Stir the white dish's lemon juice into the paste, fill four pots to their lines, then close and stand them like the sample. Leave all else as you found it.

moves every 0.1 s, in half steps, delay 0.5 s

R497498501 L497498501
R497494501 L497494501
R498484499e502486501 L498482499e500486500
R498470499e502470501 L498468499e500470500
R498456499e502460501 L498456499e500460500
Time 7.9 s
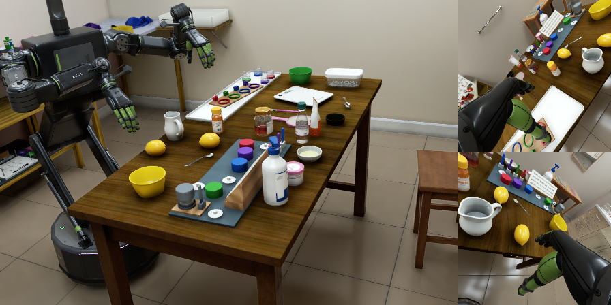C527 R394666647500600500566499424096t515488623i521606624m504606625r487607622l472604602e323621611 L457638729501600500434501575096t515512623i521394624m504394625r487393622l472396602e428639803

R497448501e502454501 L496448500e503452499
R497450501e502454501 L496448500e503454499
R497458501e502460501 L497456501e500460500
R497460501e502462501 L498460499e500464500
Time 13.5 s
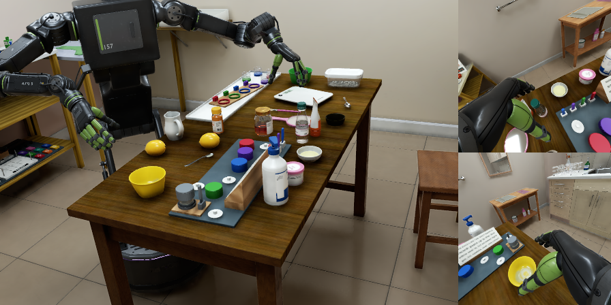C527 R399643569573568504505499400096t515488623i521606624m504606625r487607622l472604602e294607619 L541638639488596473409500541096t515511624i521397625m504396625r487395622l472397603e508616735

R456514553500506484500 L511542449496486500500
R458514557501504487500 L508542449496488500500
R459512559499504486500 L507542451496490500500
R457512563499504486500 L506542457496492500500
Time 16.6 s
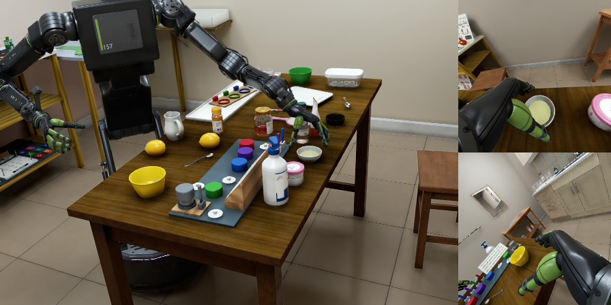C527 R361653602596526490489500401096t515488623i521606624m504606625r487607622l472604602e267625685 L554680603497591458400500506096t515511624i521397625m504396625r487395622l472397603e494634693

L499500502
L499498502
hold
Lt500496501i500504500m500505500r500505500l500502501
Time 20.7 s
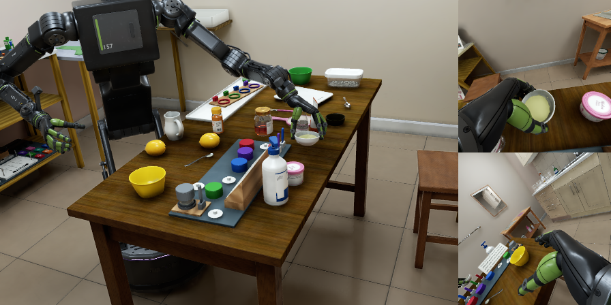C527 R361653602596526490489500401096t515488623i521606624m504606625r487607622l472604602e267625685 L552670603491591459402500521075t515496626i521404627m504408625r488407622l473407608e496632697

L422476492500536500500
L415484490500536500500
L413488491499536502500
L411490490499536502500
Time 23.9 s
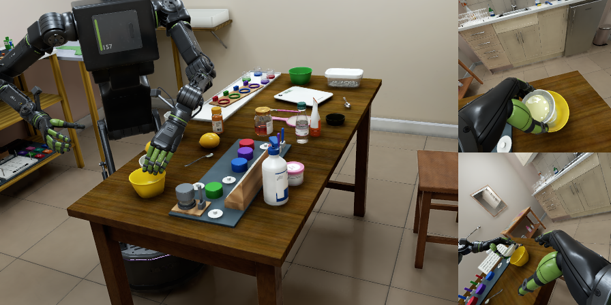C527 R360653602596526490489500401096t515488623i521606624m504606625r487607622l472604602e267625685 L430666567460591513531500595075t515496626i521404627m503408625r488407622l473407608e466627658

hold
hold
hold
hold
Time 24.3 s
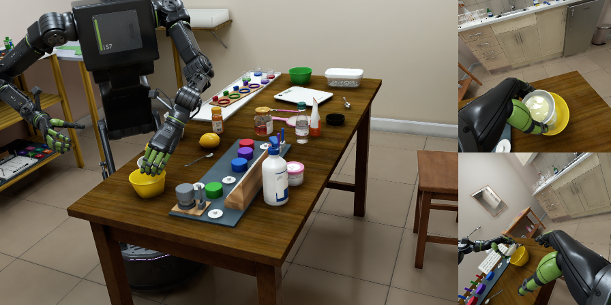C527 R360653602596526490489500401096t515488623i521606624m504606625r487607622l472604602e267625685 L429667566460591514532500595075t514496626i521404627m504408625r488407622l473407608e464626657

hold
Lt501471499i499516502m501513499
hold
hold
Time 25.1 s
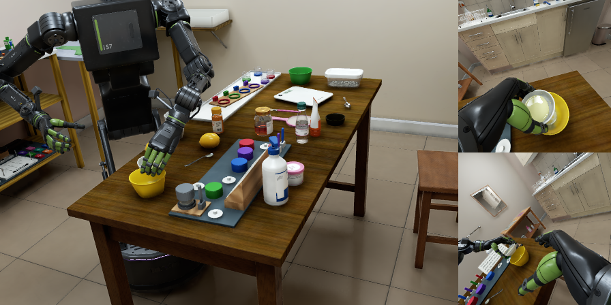C527 R360653602596526490489500401096t515488623i521606624m504606625r487607622l472604602e267625685 L429667566460591514532500595075t515496626i521404627m504408625r488407622l473407608e464626657

hold
L503500502498500496500
L503502502497500489500
L502502504494500478500
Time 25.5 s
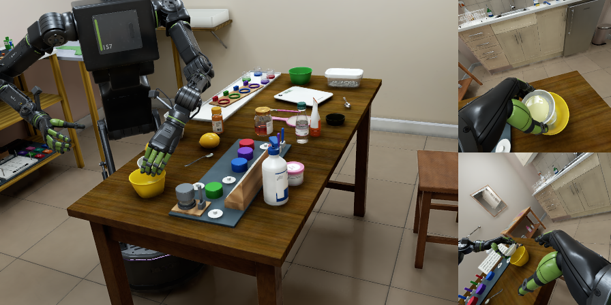C527 R360653602596526490489500401096t515488623i521606624m504606625r487607622l472604602e267625685 L429667566460591514532500595075t515496626i521404627m504408625r488407622l473407608e464626657

L498498503489500468500t502472499
L494496506485500459500
L492492507483500453500
L489492507482502451500
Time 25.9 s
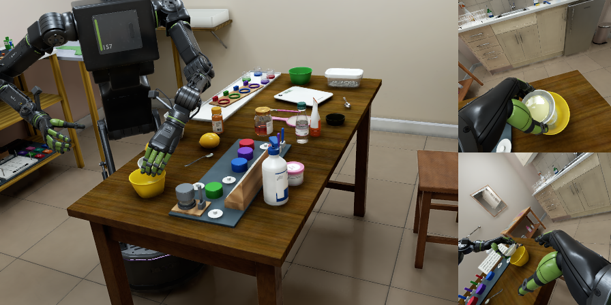C527 R360653602596526490489500401096t515488623i521606624m504606625r487607622l472604602e267625685 L429667566462592513532500595075t515496626i521404627m504408625r488407622l473407608e464626657

L487494506482502451500e496496495
L484494507482500451500e491494492
L484494507483500449500
L483496509483500449500
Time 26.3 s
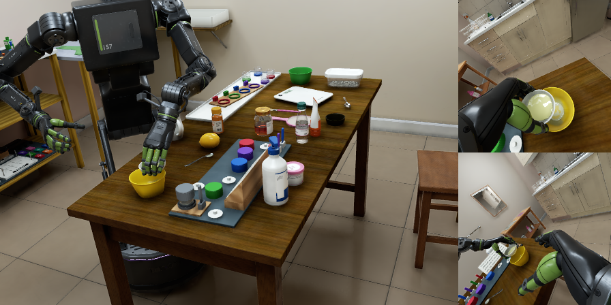C527 R360653602596526490489500401096t515488623i521606624m504606625r487607622l472604602e267625685 L429668566487599505532500595075t516497626i521404627m504408625r488407622l473407608e466627658

L482496508483502449500
L481496510482502451500
L481494510482500451500
L481496510484500456500
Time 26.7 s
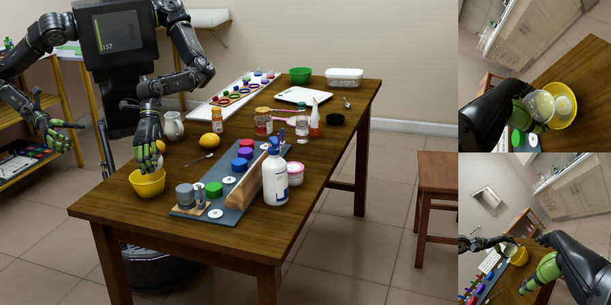C527 R360653602596526490489500401096t515488623i521606624m504606625r487607622l472604602e267625685 L428667567524597492532500595075t516497626i521404627m504409625r488407622l473407608e465627658

L483496509486500460500e467492485
L490498506489500471500t499471499e477486484
L495498504493500480500e485486487
hold
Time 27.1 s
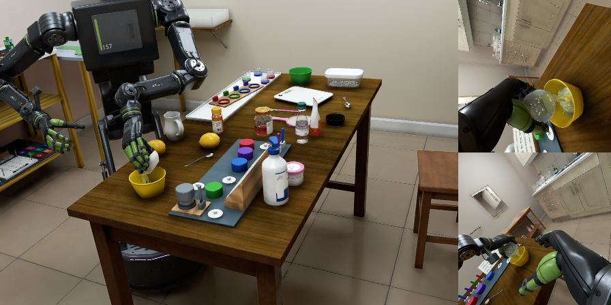C527 R360653602596526490489500401096t515488623i521606624m504606625r487607622l472604602e267625685 L425666568557580481532500595075t516497626i521404627m504409625r488407622l473407608e459627656

L501498503499500497500
hold
hold
hold
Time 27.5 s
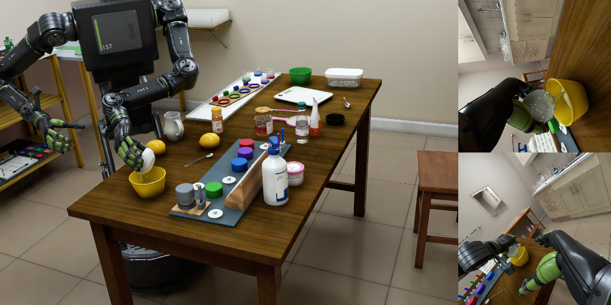C527 R360653602596526490489500401096t515488623i521606624m504606625r487607622l472604602e267625685 L422665568576560474532500595075t516497626i521404627m504409625r488407622l473407608e452626653

hold
hold
hold
Lt498472499
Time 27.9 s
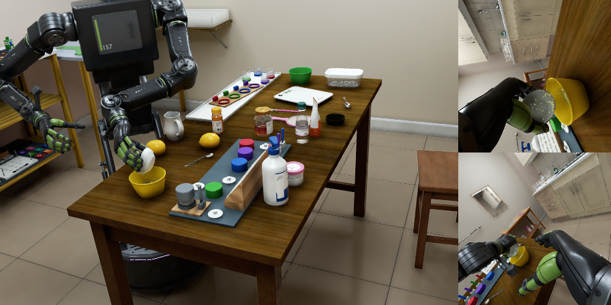C527 R360653602596526490489500401096t515488623i521606624m504606625r487607622l472604602e267625685 L422665569578557474532500595075t516497626i521404627m504409625r488407622l473407608e451625652

hold
hold
hold
hold
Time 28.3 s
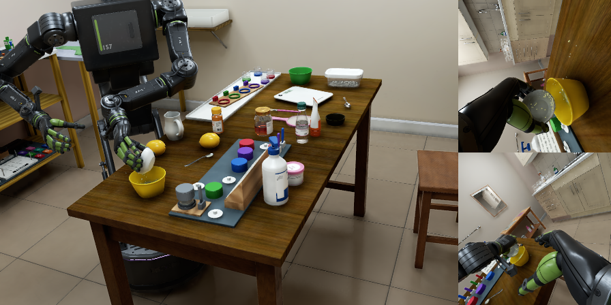C527 R360653602596526490489500401096t515488623i521606624m504606625r487607622l472604602e267625685 L422665569578557474532500595075t516497626i521404627m504409625r488407622l473407608e451625652

hold
L501496503501500503500
L506492501505500512500e515486495
L513488498508500526500e532476493
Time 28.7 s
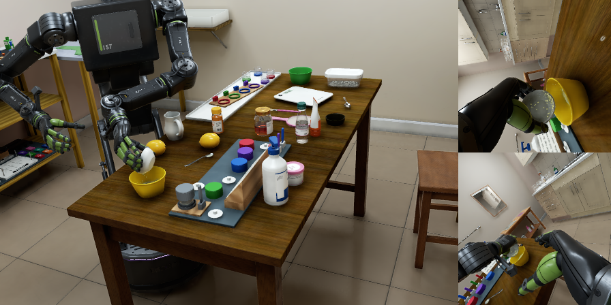C527 R360653602596526490489500401096t515488623i521606624m504606625r487607622l472604602e267625685 L422665569578558474532500595076t515497626i521404627m504408625r488407622l473407608e451625652

L521482496513500542500e548478500
L527476497516498556500e557488510
L540468502518490561500e562492517
L553462512514480559500
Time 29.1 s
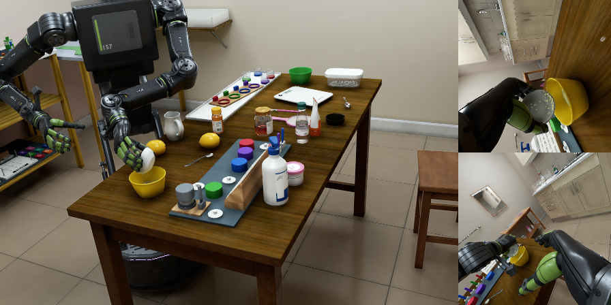C527 R360653602596526490489500401096t515488623i521606624m504606625r487607622l472604602e267625685 L422665569576559474532499595076t515497626i521404627m504408625r488407622l473407608e451625652

L568456526508464551500
L583452541503450543500
L593450551500440537500
L601450556498436531500t501472499m501513500
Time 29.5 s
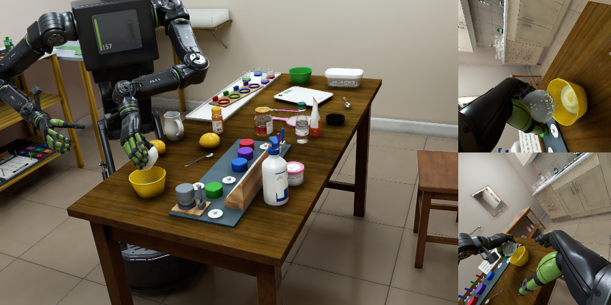C527 R360653602596526490489500401096t515488623i521606624m504606625r487607622l472604602e267625685 L426662568553583483531500595075t515497626i521404627m504408625r488407622l473407608e461621653

L608460558498434527500e555504548
L612472558495436525500e554506554
L614490555491440523500e549514563
L618504552491442520500e546516568
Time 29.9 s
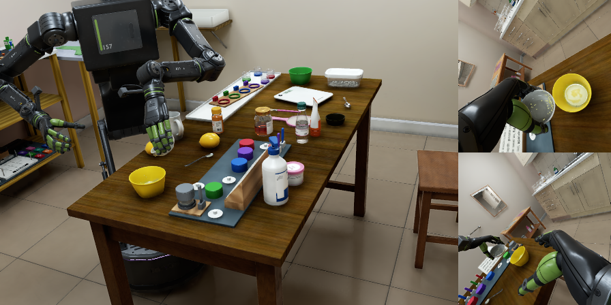C527 R360653602596526490489500401096t515488623i521606624m504606625r487607622l472604602e267625685 L440653575521598497501503600075t514497626i521404627m504408625r488407622l473407608e474622659

L620510549490446517500e542512571
L621514542487450515500e532516569
L621516535486456513500e525516565
L622516529488460509500
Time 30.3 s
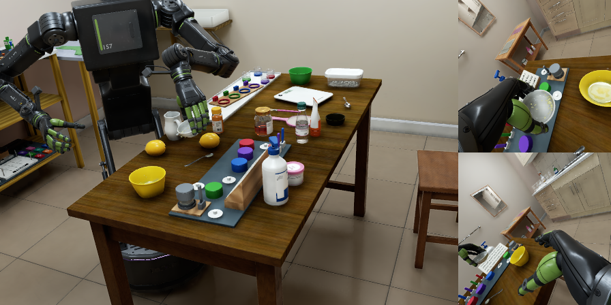C527 R360653602596526490489500401096t515488623i521606624m504606625r487607622l472604602e267625685 L462646587501600498455502589075t515497626i521404627m504409626r488407622l473407608e487624670

L623514523487464506500
L625514519488468505500
L623516518488470505500
L624516517488468505500
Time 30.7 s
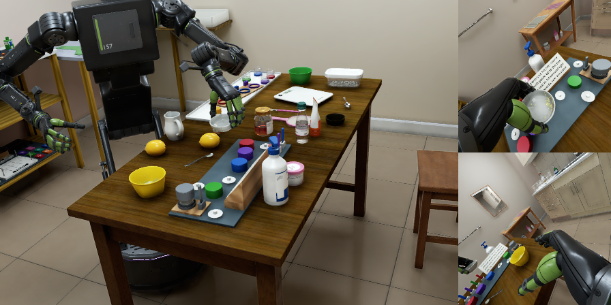C527 R360653602596526490489500401096t515488623i521606624m504606625r487607622l472604602e267625685 L488649596490599487424501565075t515497626i521404627m504409626r488407622l473407608e495627686

L620516516488468505500
L616518516486470504500e509490505
L603534514487472502500e504494500
L586552511490474501500
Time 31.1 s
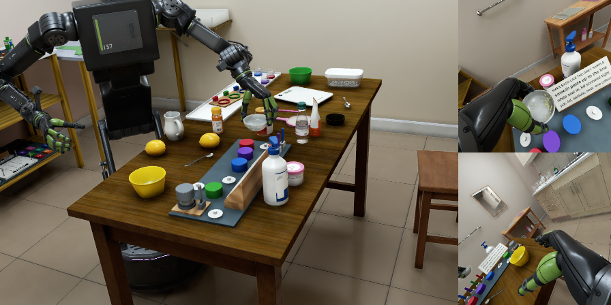C527 R361653602596526490489500401096t515488623i521606624m504606625r487607622l472604602e267625685 L515652600489596475410501544075t515497626i521404627m504409626r488407622l473407608e500628696

L559574506493480500500
L538588501493484500500
L521590500496490500500
L509578501498494499500t502472499m500513499
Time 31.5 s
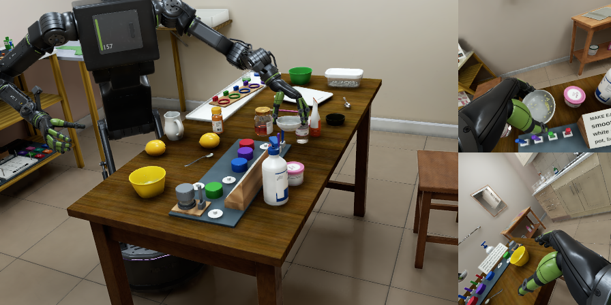C527 R361653602596526490489500401096t515488623i521606624m504606625r487607622l472604602e267625685 L541657603492593464402500522075t515497626i521404627m504409626r488407622l473407608e502627699

L500554500
L497530501
L497514501
hold
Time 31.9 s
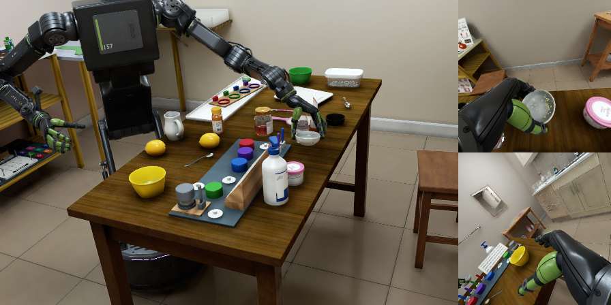C527 R361653602596526490489500401096t515488623i521606624m504606625r487607622l472604602e267625685 L553674604496591459400499508075t515497626i521404627m504409626r488407622l473407608e499629697

hold
hold
hold
L499498502
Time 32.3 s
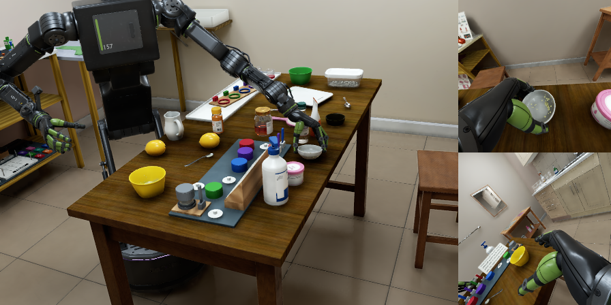C527 R361653602596526490489500401096t515488623i521606624m504606625r487607622l472604602e267625685 L554684603497591458400500507075t516497626i521404627m503409626r488407622l473407608e495632693

L499502502
L499506502t499472499i500517502
L499508502
L497508501
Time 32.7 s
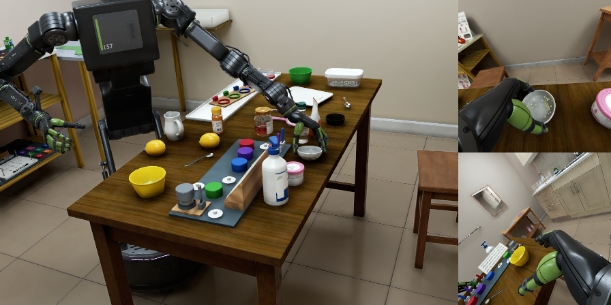C527 R361653602596526490489500401096t515488623i521606624m504606625r487607622l472604602e267625685 L554685603497591458400500507075t516497626i520404627m503409626r488407622l473407608e495632693

L499496502
hold
hold
hold
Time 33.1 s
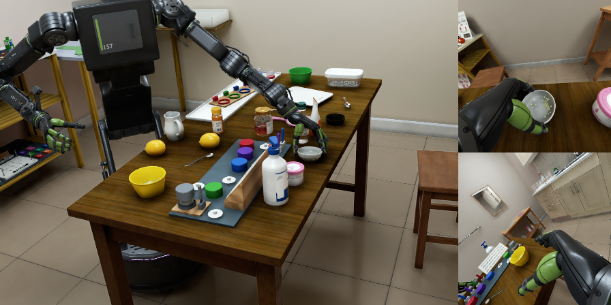C527 R361653602596526490489500401096t515488623i521606624m504606625r487607622l472604602e267625685 L554686603497591458400500507075t516497626i521404627m503409626r488407622l473407608e495632693

hold
hold
Lt500480500i499511502m501509500
Lt500494501i500503501m500503500
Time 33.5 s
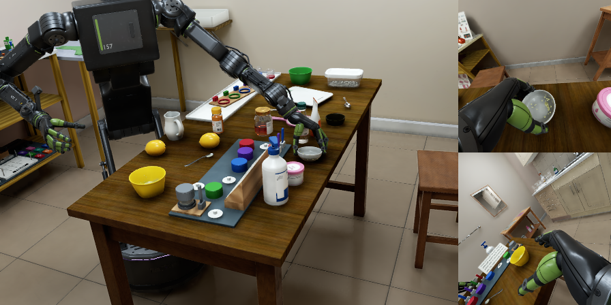C527 R361653602596526490489500401096t515488623i521606624m504606625r487607622l472604602e267625685 L554686603497591458400500507075t515497626i521404627m504409626r488407622l473407608e495632693

Lt500501500i500499500m500499500r500499500l500499500
Lt500503500i500498499m500497500r500496500l500497499
Lt500504500i500497499m500493500r500493500l500494497
L499498502t500507499i500494498m500488500r500490500l500492496
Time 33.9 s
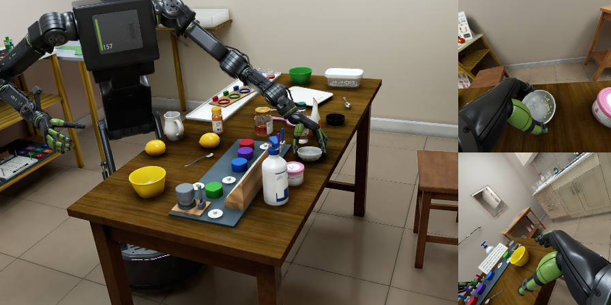C527 R361653602596526490489500401096t515488623i521606624m504606625r487607622l472604602e267625685 L554686603497591458400500507075t515497626i521404627m504409626r488407622l473407608e495632693

Lt500508498i500490497m500491499l499492496
Lt500507498
Lt500503499i500495498
Li500501500
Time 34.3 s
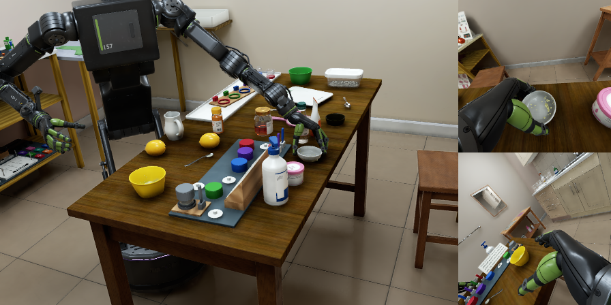C527 R361653602596526490489500401096t515488623i521606624m504606625r487607622l472604602e267625685 L554686603497591458400500507081t515501626i522403627m504406626r488405622l473406607e495632693

hold
hold
hold
Ri499500500m500491500r500498500 Li500496499
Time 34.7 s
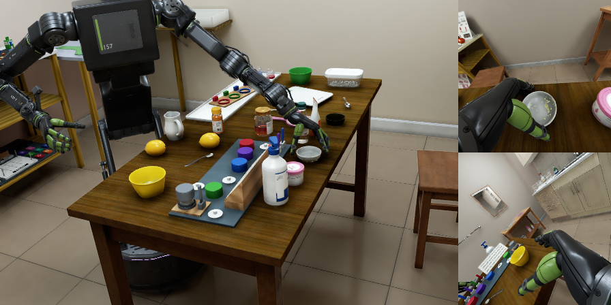C527 R361653602596526490489500401096t515488623i521606624m504606625r487607622l472604602e267625685 L554686603497591458400500507096t515509624i521396625m504396625r488396622l473400605e495632693

Ri497500500m500470494r500475500l501490505
Ri495500500m501448474r501445484l504460505
Ri495500500m502450454r502442458l507438483
Rm502471458r502464447l506449456
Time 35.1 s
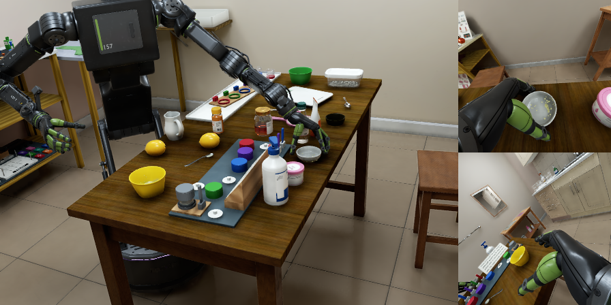C527 R361653602596526490489500401096t515488623i521606624m504606625r487607622l472604602e267625685 L554686603497591458400500507096t515510624i521401626m504396625r488396622l472399604e495632693

Rm501491476r501489464l503477457
Rr501499486l500499477
Rm500500498r501500496l500501494
Rr500500498l501500498
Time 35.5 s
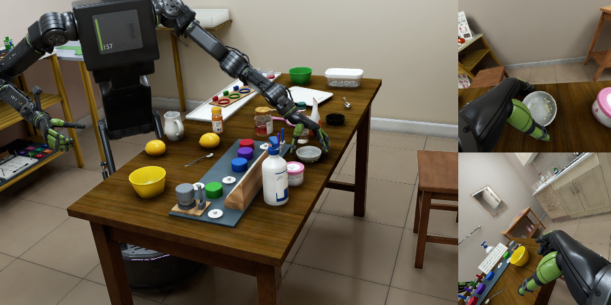C527 R361653602596526490489500401080t515488623i517605624m505561609r488563614l475575609e267625685 L554686603497591458400500507096t515510624i521397625m504396625r488396622l472399604e495632693

Rl501500498
hold
Rl500500498
hold
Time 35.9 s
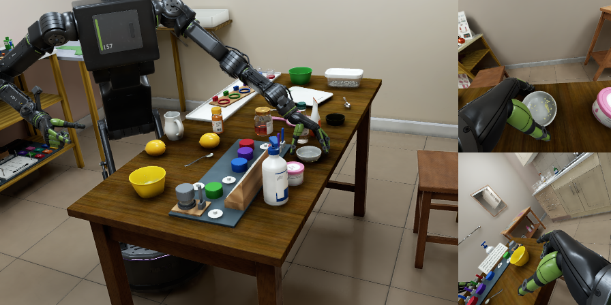C527 R361653602596526490489500401072t515488623i515605624m506543575r490540568l478539563e267625685 L554686603497591458400500507096t515510624i521397625m504396625r488396622l472399604e495632693

Rl500500499
hold
hold
hold
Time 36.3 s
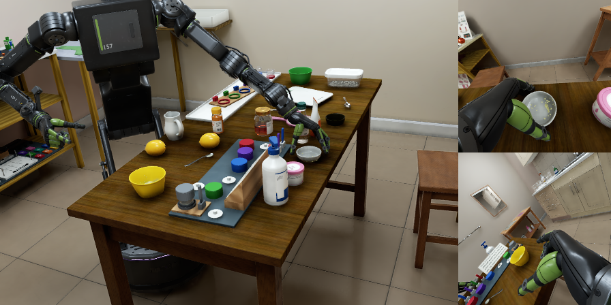C527 R361653602596526490489500401072t515488623i515605624m506544575r490540566l479539561e267625685 L554686603497591458400500507096t515510624i521397625m504396625r488396622l472399604e495632693

hold
hold
hold
R519498511501498503500t500508502i500486502 L499486502
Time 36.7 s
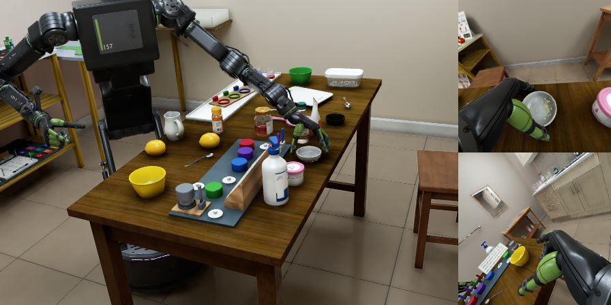C527 R361653602596526490489500401072t515488623i515605624m506544575r490540566l479539560e267625685 L554686603497591458400500507096t515510624i521397625m504396625r488396622l472399604e495632693

R540498523500496507500t500512501i500483498 L499472502
R566498534500494512500t500512501i500485496 L499454502496502500500
R589502542501492514500t500510498i501487484 L500438504492504502500
R605506547501490519500t500509493i501489485 L499420509486508504500
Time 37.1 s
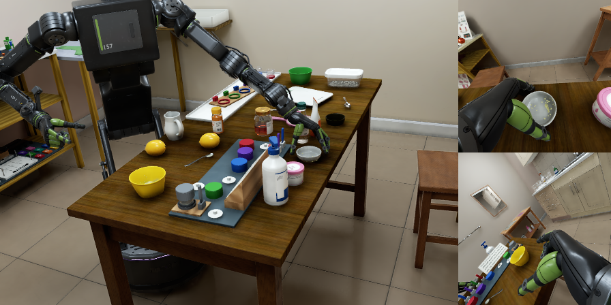C527 R361653602596526490489500401072t515488623i515605624m506544575r490540566l479539560e267625685 L554686603497591458400500507096t515510624i521397625m504396625r488396622l472399604e495632693

R611512544499486525500t500512485i501490489 L498404511479514504500
R617518533500482532500t500510485i501490497 L496392514471520506500
R618526524499480538500t501511489i502488500 L492390521465522508500e534472577
R622528513495476545500t501511495i500495500 L482400536465522508500
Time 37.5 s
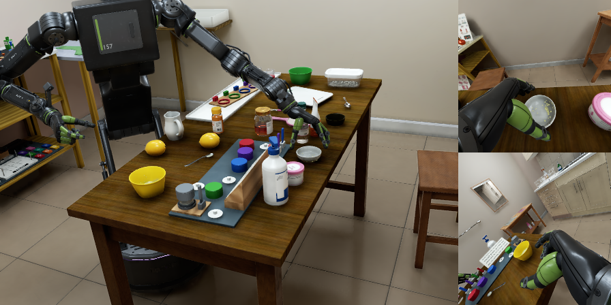C527 R369654606595531492492500400052t515499625i515588622m506544574r490540566l479539560e268626681 L554681603497590457400500507096t515510624i521397625m504396625r488396622l472399604e496632695

R623528504489474551500t501510498i500495500 L470416552467522509500
R622526492486470556500i500497499 L454434568469520510500
R619526486485468558500t500497500i500498500 L440448579473518510500e486496612
R619526481481468561500t500501500 L432456585475518511500e456532599
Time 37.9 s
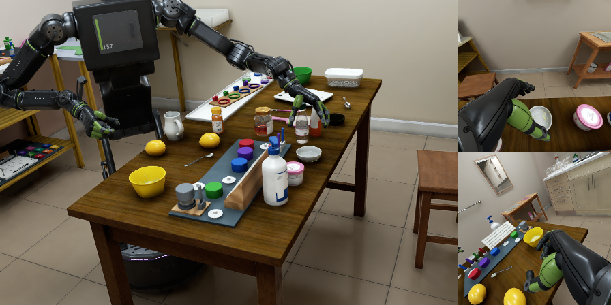C527 R396658615587550502503499400028t516515609i517571608m506544574r490540566l479539560e278635664 L553658605488581443402499519096t515510624i521397625m504396625r488396622l472399604e502629705

R618530480479470560500t500502500 L429460591475518511500e442540596
R605540482479470557500t501504500 L425464593475516511500
R586550487479472552500t501503499i501497499 L421462588477516512500
R559556490481478540500t501512495i502487494m500500498r500500498l500501498 L414460580480514511500
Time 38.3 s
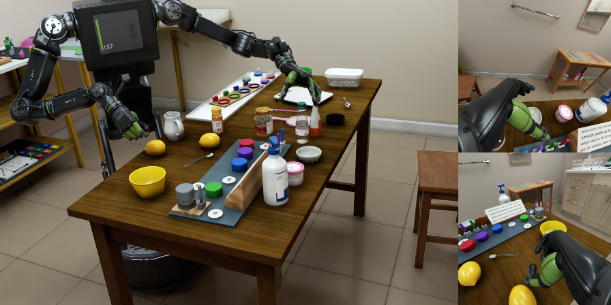C527 R421666615560579511523496403013t517526606i517565608m506543574r490540566l479539560e307645641 L545642617474565429406499533096t515510624i521397625m504396625r488396622l472399604e506623727

R534556494487486527500t500502500i500500499m500501500r501500500l500500499 L409464570481512510500
R512546495492492514500i499504501m500500501r500500501 L404480558483512509500
R504530498i499507503m500500501r500500501 L404500551486512508500
R498516499 L405526540488510509500
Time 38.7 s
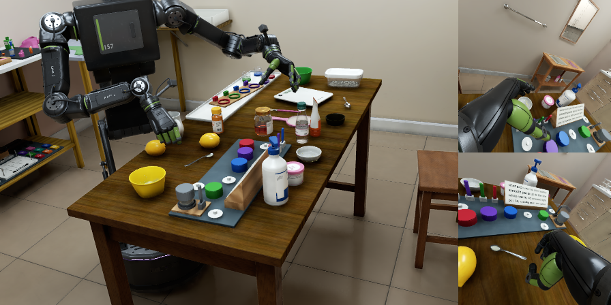C527 R444676611518598508546499411012t517527606i517565608m506543574r490540566l479539560e343639627 L530633635461550423411499545096t515510624i521397625m504396625r488396622l472399604e495629748

R497506501 L408552532491508508500
R497502501 L416566525492506507500
L423566520493506505500
L440554516495504504500
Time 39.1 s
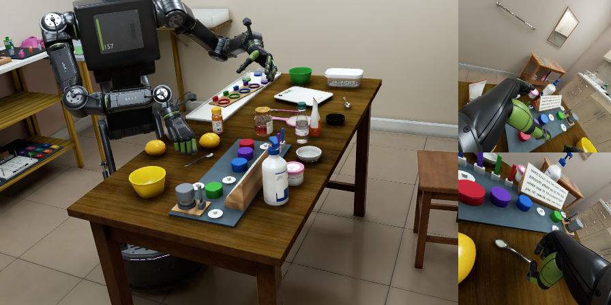C527 R450686610499600500555501416008t517530606i518563607m506544574r490540566l478539559e359636628 L510627649451537421415500553096t515510624i521397625m504396625r488396622l472399604e480634762

L457538510496504502500
L475522507
L489508503
L497502501
